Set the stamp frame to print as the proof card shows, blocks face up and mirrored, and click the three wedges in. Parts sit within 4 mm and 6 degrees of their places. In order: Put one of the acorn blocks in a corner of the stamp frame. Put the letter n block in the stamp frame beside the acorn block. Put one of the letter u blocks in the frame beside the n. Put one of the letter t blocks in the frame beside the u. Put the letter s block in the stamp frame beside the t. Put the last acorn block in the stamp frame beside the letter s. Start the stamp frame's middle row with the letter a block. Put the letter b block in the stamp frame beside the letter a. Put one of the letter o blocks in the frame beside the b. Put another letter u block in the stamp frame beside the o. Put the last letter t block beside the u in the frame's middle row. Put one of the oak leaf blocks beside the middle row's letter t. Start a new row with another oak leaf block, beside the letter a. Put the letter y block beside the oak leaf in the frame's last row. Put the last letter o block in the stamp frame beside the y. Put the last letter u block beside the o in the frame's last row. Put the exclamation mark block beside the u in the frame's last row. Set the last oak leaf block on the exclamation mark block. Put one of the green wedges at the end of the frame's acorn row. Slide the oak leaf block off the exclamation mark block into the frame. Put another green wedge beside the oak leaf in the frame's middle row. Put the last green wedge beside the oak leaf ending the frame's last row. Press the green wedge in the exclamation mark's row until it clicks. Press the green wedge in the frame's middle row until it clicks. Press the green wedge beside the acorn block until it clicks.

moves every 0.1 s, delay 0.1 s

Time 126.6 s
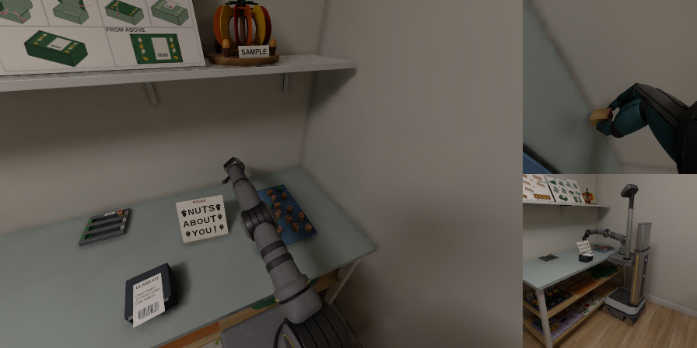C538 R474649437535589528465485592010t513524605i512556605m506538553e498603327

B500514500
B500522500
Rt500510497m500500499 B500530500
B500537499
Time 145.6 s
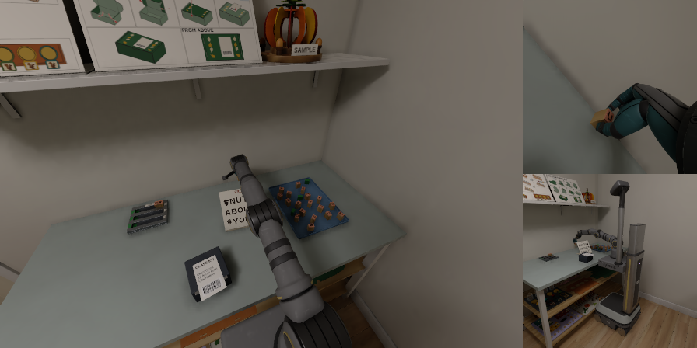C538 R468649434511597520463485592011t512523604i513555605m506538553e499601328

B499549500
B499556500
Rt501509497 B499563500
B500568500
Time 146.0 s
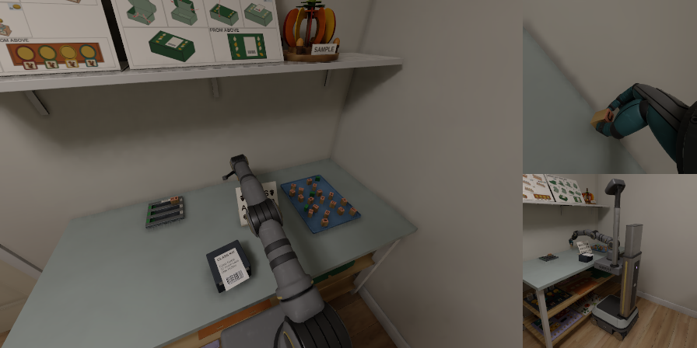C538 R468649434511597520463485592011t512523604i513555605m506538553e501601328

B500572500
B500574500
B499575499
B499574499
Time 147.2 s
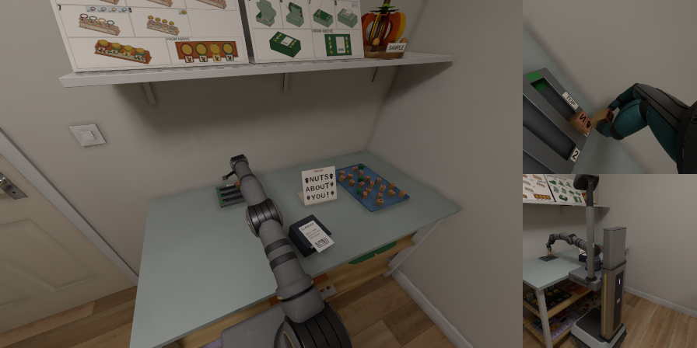C538 R468649435511597520463485592011t513523604i513555605m506538553e499600328

B500518500
hold
hold
hold
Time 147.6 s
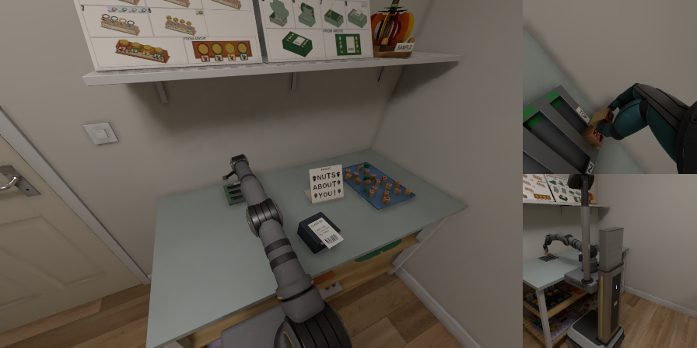C538 R469649435511597520463485592011t513523604i513555605m506538553e502600329

hold
hold
R502504501
R504508501499501499500
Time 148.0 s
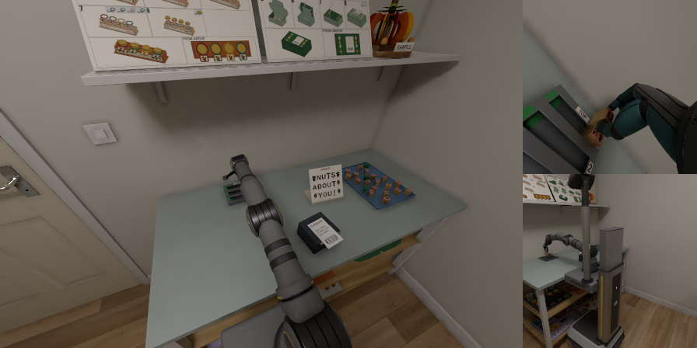C538 R468649435511597520463485592011t513523604i513555605m506538553e501600328

R504508501
hold
R501501500
hold
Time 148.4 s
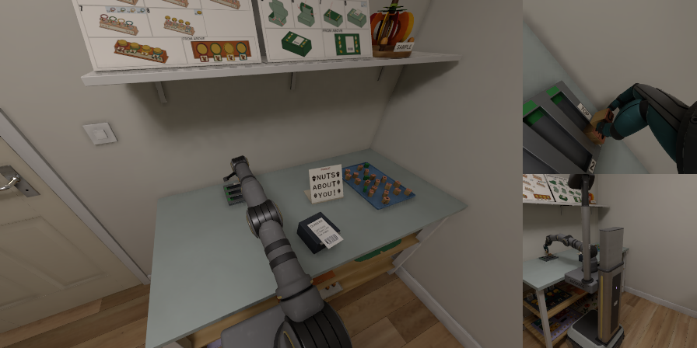C538 R469651435512597519464487592011t513523604i513555605m506538553e501602329

hold
R500508500501499500500
R501516501
R501520501501499500500
R501517501
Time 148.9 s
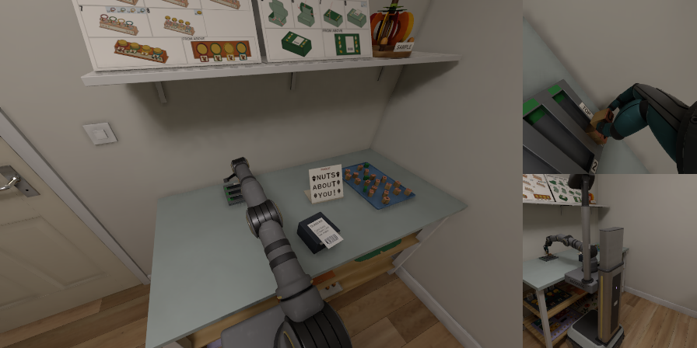C538 R469654435512597520463486592011t513523604i513555605m506538553e501603329

R501512500
R501509500
R501508500
R501508500
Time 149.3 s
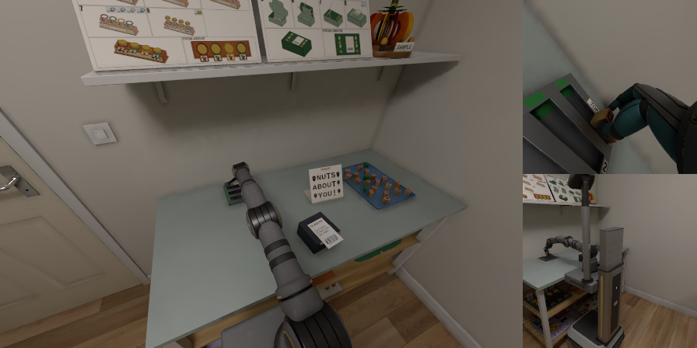C538 R469659435512597520463486592011t513523604i513555605m506538553e501604329

R502508500
R503507501
hold
hold
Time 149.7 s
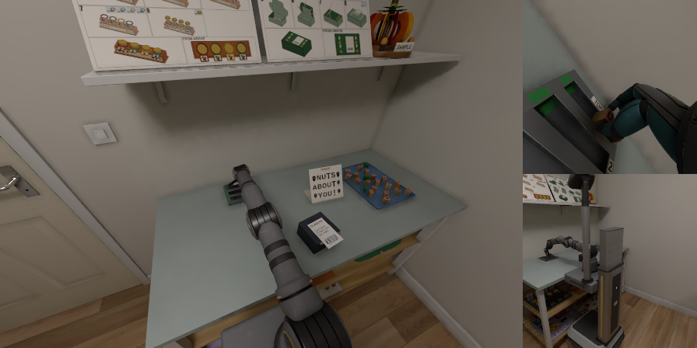C538 R470662435512597520463486592011t513523604i513555605m506538553e501606330

R501501500
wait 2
Rt501506499i501492498
Rt500502500i500497500
Rt500499500i500501500
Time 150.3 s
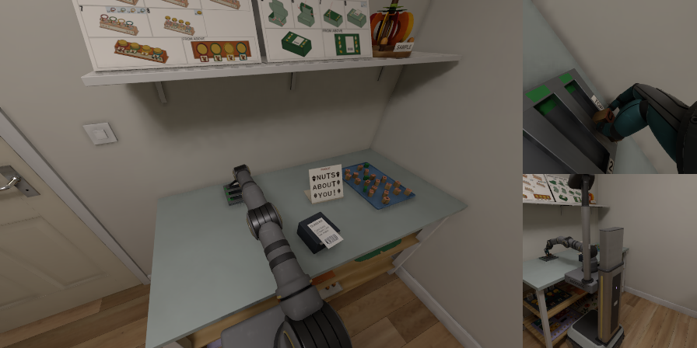C538 R470662435512597520463486592011t513523604i513555605m506538553e501606330

Rt500499500i500501500
Rt500498500i500502500
Rt500497500
hold
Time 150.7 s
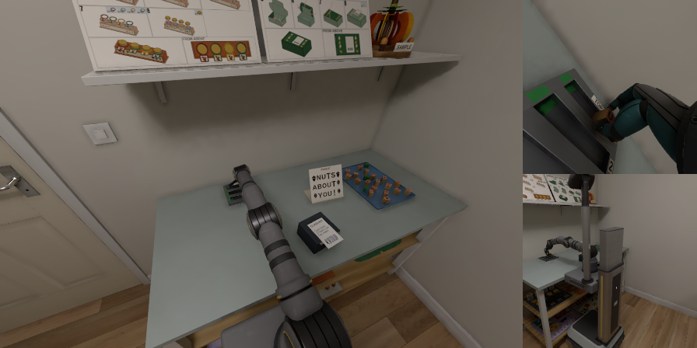C538 R470662435512597520463485592013t513522604i513557606m506538553e501606330

Rt500496500
hold
Rt500496501
R501499500t500496501
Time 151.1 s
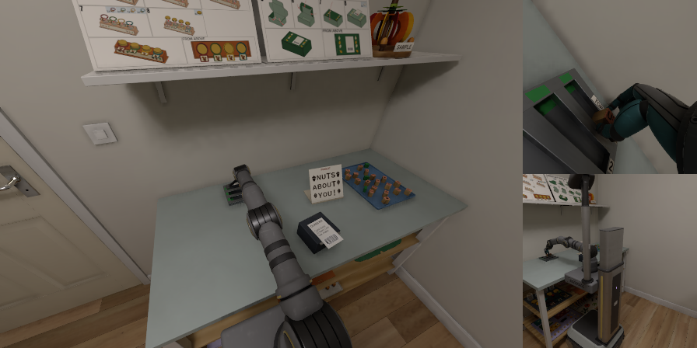C538 R470662435512597520463486592014t512521603i512558606m506538553e501606330

R501488500
R501476500t501495501i501502500
R502467499t500498500i500503499m500499502
R505465498t500501500m500500505
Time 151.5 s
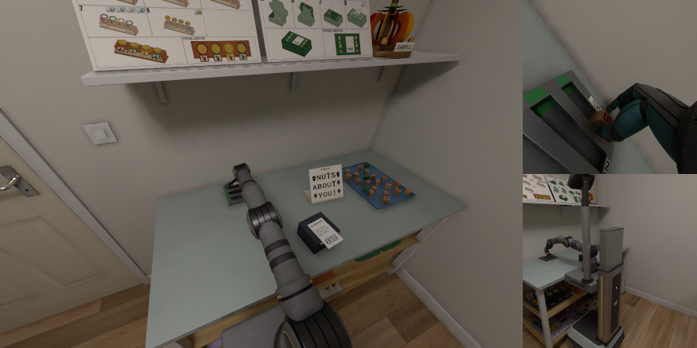C538 R470659435512597520463486592018t512517604i513558606m506538553e501604329

R509457497500499501500m500500505
R514445496500498501500m500500505
R524438493500497501500m500500505
R534440489499496502500m500499504
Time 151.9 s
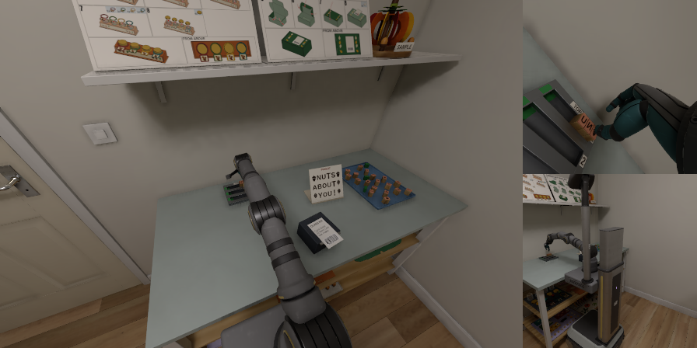C538 R472644435511597520462485591019t513518604i513561605m506537558e503595327

R548450484499495502500
R558461480498493503500
R566473478498492503500
R570481477498492503500
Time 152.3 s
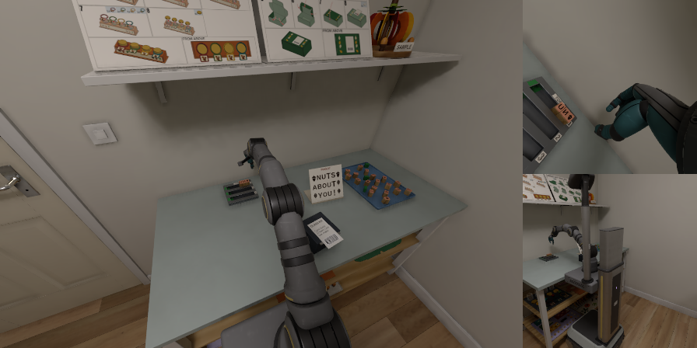C538 R487626430508598520458485589018t513518604i512561605m506536562e513579322

R572487477498492503500
R573489476498492503500
R573491476498491503500
R573492476498491503500
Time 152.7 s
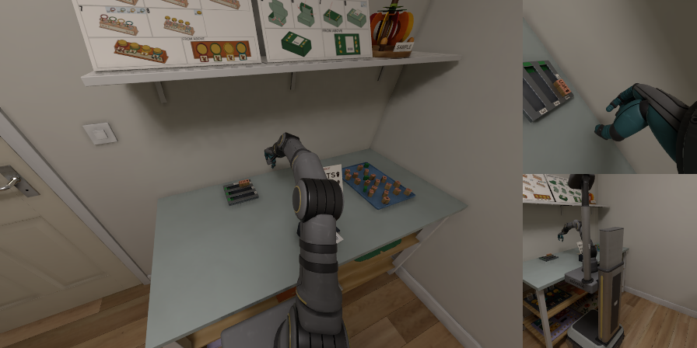C538 R511621422502598519450485585018t513518604i512561605m506536562e530569315

R572492476498491503500
R573492477498492503500
R573492477498492503500
R573494477497492503500
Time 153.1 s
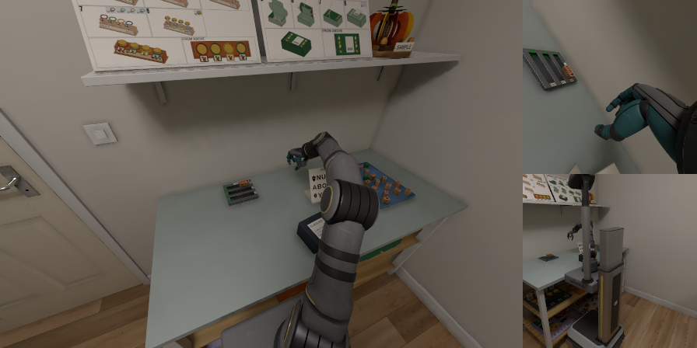C538 R536618414497598517442484580018t513518604i512561605m506536562e543568310

R573496477497491503500
R571500477497491503500
R566504478498492502500
R558508481498494502500
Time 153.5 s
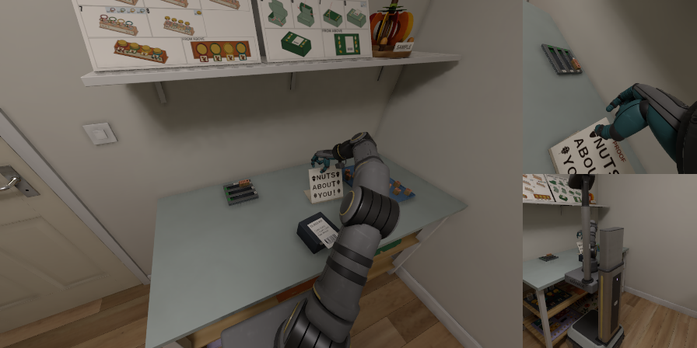C538 R562616406492599514434484574018t513518604i512561605m506536562e554574311

R544509485498495501500
R530508490
R516505495499498500500
hold
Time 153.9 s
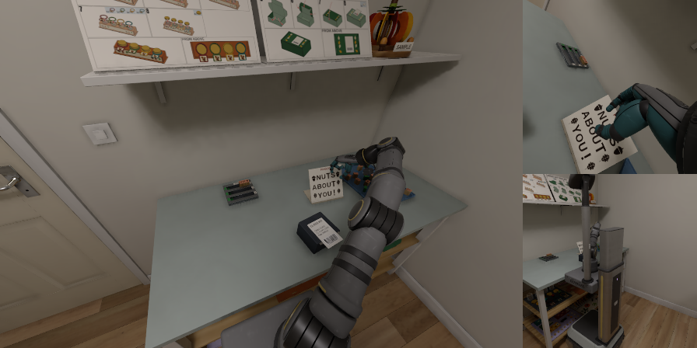C538 R579619400489599511430484569018t513518604i512561605m506536562e562585314

hold
hold
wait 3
R498500501
hold
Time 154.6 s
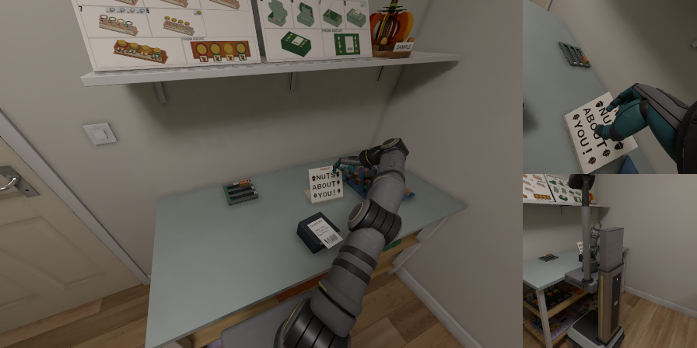C538 R580619400489599511429485569018t513518604i512561605m506536562e563588315

hold
hold
hold
B500497500
B500489500
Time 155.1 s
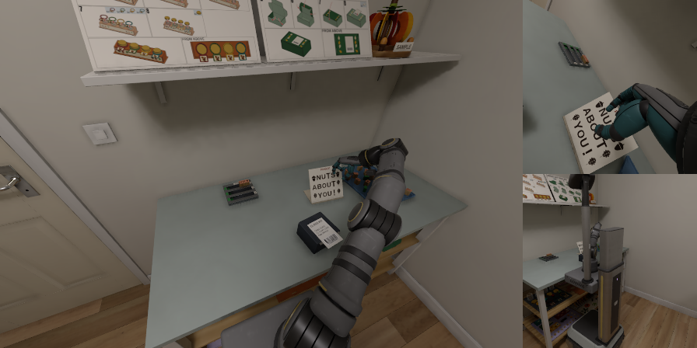C538 R580619400489599511429485569018t513518604i512561605m506536562e563587315

B500476500
B500463500
B501452500
B501443500
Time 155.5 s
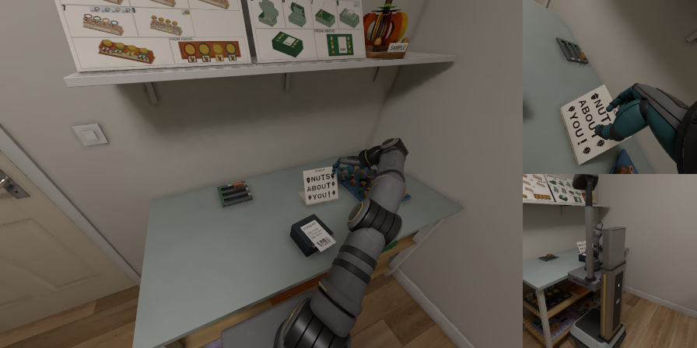C538 R580619400489599511429485569018t513518604i512561605m506536562e561587314

B501437501
B500432501
B500430500
B500431500
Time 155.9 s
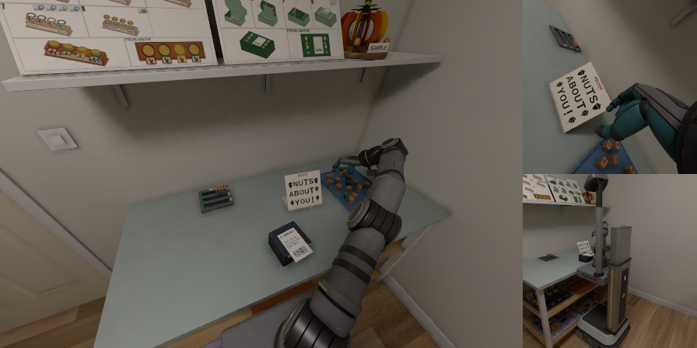C538 R580619400489599511429485569018t513518604i512561605m506536562e560587314

B501435500
B501441501
B501450500
B500460500
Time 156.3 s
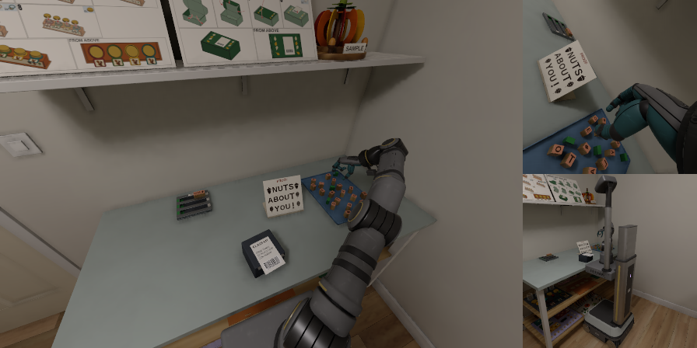C538 R580620400489599511429485569018t513518604i512561605m506536562e563588315

B500472500
B500485501
hold
hold
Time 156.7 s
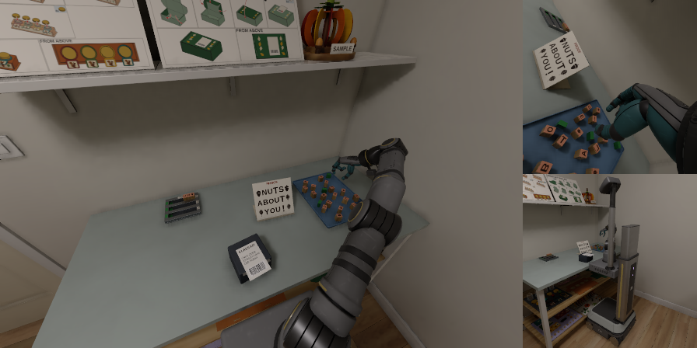C538 R580620400489599511429485569018t513518604i512561605m506536562e562587314

hold
hold
hold
hold
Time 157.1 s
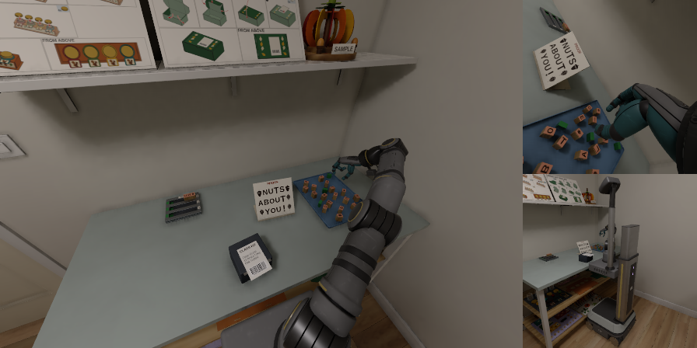C538 R580619400489599511429485569018t513518604i512561605m506536562e563587315

R500508500
R500518500
R500534500
R500545499
R501555499
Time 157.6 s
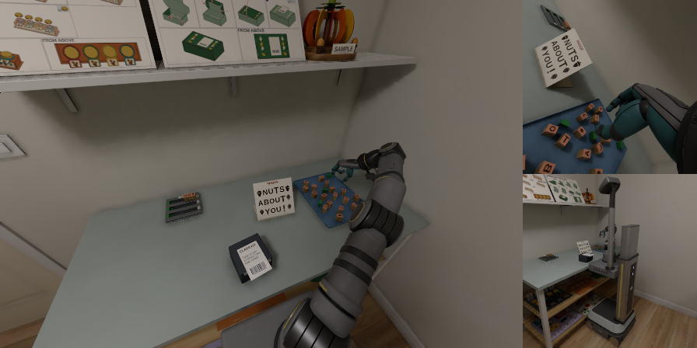C538 R580623400489599511429485569018t513518604i512561605m506536562e564587314

R501558499
R501556499
R500550499
R500538499
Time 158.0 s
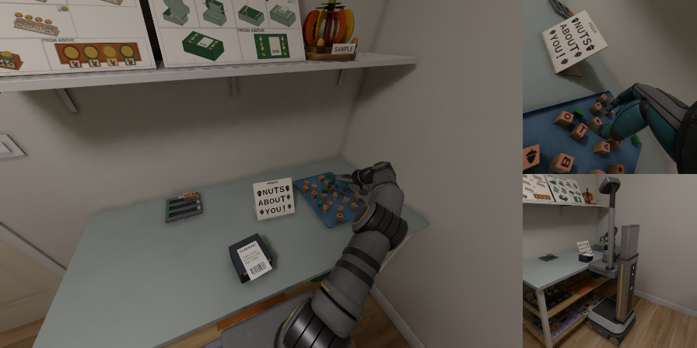C538 R581642400489599511429485569018t513518604i512561605m506536562e566589313

R500527500
R500514500
hold
hold
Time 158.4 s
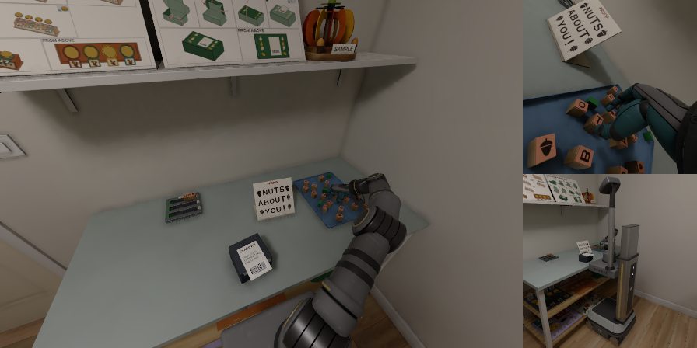C538 R581656400489599511429485569018t513518604i512561605m506536562e568593314

hold
R498508502500501500500
R497517504
R497521504
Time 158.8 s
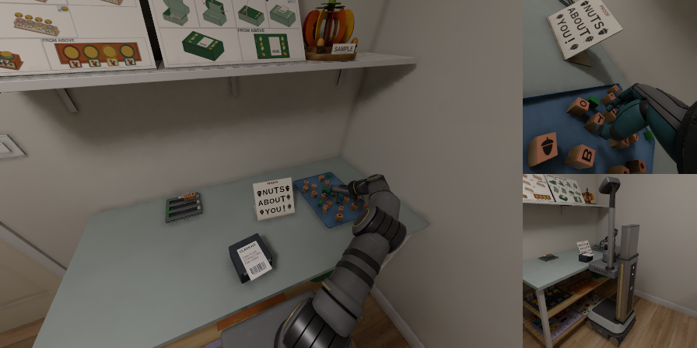C538 R581657400489599511430485569018t513518604i512561605m506536562e568593314

R498518503t500502500i500498500
R499510501t500504500i500496500
hold
Rt500504500i500496500
